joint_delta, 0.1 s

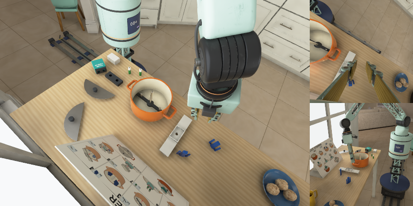R joints 32 49 85 24 49 20, 841 -385 1039, 17 26 -95, 91 34 25, 38. Torso joints 235. Base. Camera 794 -729 1539, -23 45 -86, 78 61 12

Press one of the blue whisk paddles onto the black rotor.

R464526429408531458500 B500500500
